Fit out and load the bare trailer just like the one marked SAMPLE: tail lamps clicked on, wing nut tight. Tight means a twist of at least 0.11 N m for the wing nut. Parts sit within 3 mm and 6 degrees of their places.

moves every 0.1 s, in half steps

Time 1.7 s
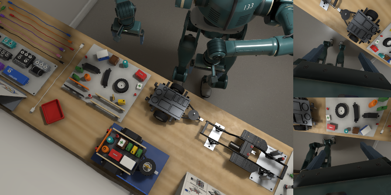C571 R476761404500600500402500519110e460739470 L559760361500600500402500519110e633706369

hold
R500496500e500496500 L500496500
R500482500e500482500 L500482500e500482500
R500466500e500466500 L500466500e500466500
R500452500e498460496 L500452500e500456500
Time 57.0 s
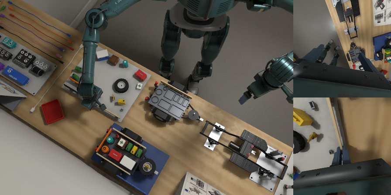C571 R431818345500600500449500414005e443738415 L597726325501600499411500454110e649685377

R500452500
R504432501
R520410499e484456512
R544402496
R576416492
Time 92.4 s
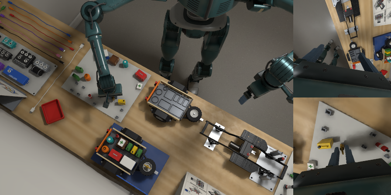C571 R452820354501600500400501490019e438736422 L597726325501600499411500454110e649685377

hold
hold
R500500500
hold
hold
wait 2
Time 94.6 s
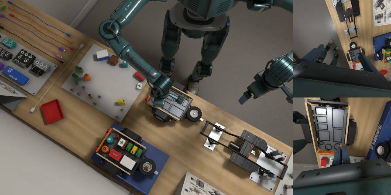C571 R515791339501600500481501402004e460728393 L597726325501600499411500454110e649685376

R613500472500434500500
R613500472500432500500
R614502470500434500500
R613510472499440499500
R609516473499448499500
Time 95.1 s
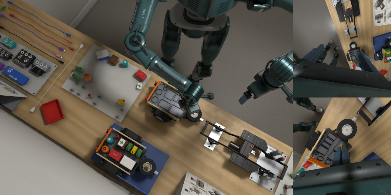C571 R545793332501600501539501408004e485730380 L597726325501600499411500454110e649685377

R582526479499468499500
R550528486499486499500
R519520493
R504508498
hold
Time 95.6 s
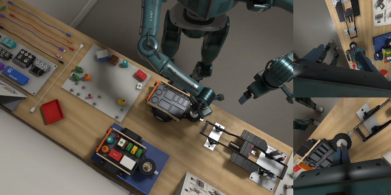C571 R554797329501600501548500412004e498733378 L597726325501600499411500454110e649685377

hold
R500508500
R500516500e503500500
hold
R499502499
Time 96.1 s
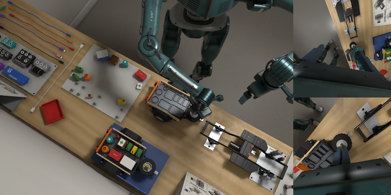C571 R554799329501600501548500412004e499733378 L597726325501600499411500454110e649685377

hold
hold
R500508500501500501500
R501516501
R501520501
R500518500
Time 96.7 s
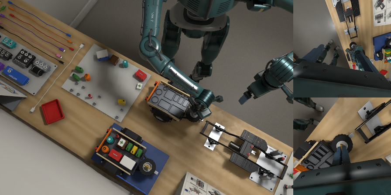C571 R554803329500600501548501412004e499734378 L597726325501600499411500454110e649685377

hold
R500504500
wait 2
R500502500499548501500
R500500500499598501500
R500500500500624500500e501502499
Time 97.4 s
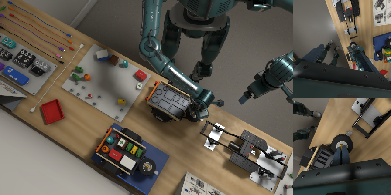C571 R554803329500600501516501401004e499736378 L597726325501600499411500454110e649685377

R500500500500624500500
R500500500500622500500
R500500500500622500500
R500500500500624500500e500504500
R500500500500624500500
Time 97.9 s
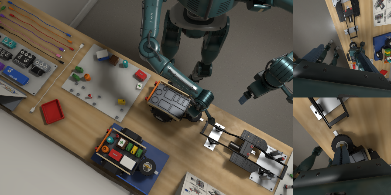C571 R554803329501600501418501443004e499737379 L597726325501600499411500454110e649685377

R500500500500624500500
R500500500500622500500e500502500
R500500500500622500500
R500500500500624500500
R500500500499624501500
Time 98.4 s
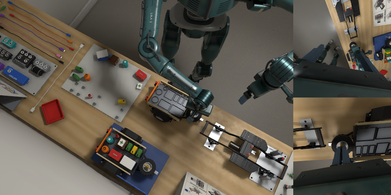C571 R554803329501600501413501549004e499739379 L597726325501600499411500454110e649685377

R500500500499614501500e499504501
R500500500497574500500
R500500500497522500538
R500500500500456500500
R500500500500404500500
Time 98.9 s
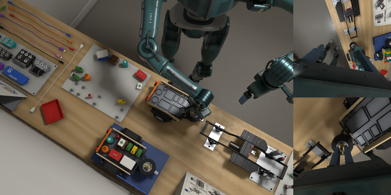C571 R554803329501600500440501580019e498739379 L597726325500600499411500454110e649685377

R500500500500380500500e504492496
R500500500500378500500
R501500499500376500500
R500500500500378500500e503492497
R500500500500376500500
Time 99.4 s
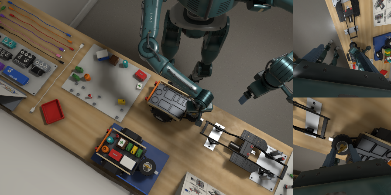C571 R554803329502600501402502483042e499738379 L597726325501600499411500454110e649685377

R500500500500376500500
R501500501501376501500e508492497
R501500501501378501500
R500500500500378500500
R499500499500378500464
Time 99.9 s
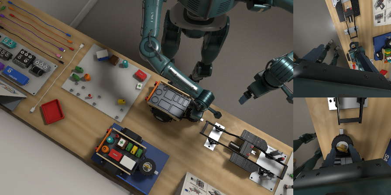C571 R555803329501600501473501404042e500736379 L597726325500600499411500454110e649685377

R499500499500376500500e503490497
R500500500500384500500
R501500501500426500500
R499500501500480500500
R499500501500546500500
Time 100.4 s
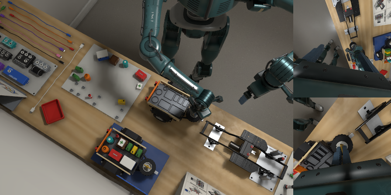C571 R554803329500600501547501412005e500735378 L597726325501600499411500454110e649685377

R500500500500596500500
R500500500500620500500e500502500
R500500500500622500500
R499500499500622500500
R499500499500624500500e499506501
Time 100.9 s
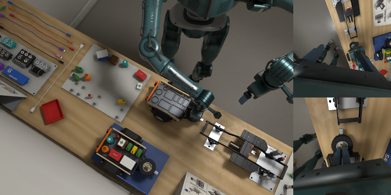C571 R554803329501600501451501413004e499737379 L597726325500600499411500454110e649685377

R500500500500624500500
R500500500500624500500e496500502
R500500500500624500500
R500500500499624501500
R499500501499622501500
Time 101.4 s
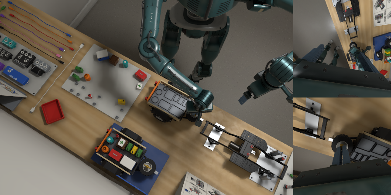C571 R554803329501600501400501507004e499738379 L597726325501600499411500454110e649685377

R500500500499622499500e496504502
R500500500499624499500
R500500500500614500500 L500500500
R500500500500572500500
R500500500500520500538
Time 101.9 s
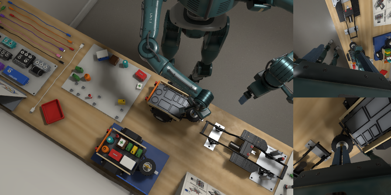C571 R554803329501600500450500586004e499740379 L597726325500600499411500454110e649685376

R500500500500456500500
R500500500500406500500e497486497
R500500500500380500500
R500500500500376500500
R501500501500378500500
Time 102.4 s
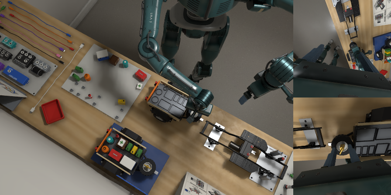C571 R554803329501600500404501527041e498738379 L597726325501600499411500454110e649685376

R503500500500376500500
R501500499501376501500e503490500
R500500500501376501500
R500500500501378499500
R499500501501378499500e499492499
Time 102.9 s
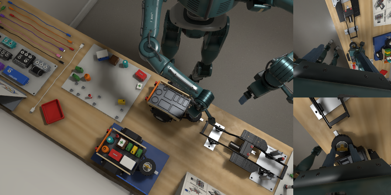C571 R554803329501600501434501425042e499737379 L597726325500600499411500454110e649685377

R500500500500378500500
R500498500500376500464
R501500501501376501500
R500500500500384500500e501492499
R500500500500426500500
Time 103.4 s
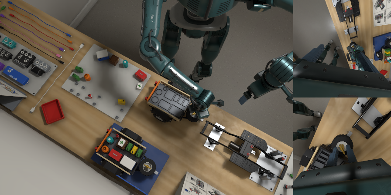C571 R555803329500600501538501407022e500735378 L597726325501600499411500454110e649685376

R499500499500480500500
R500502500500546500500
R500502500500596500500
R500502500500620500500e500506500
R500502500500624500500
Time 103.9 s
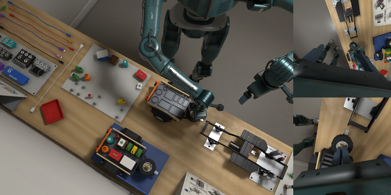C571 R554803329501600501493501400005e499736378 L597726325501600499411500454110e649685376

R500500500499622501500
R500500500499622501500e500502500
R500500500500624500500
R500500500499624499500
R500500500500624500500e500504500
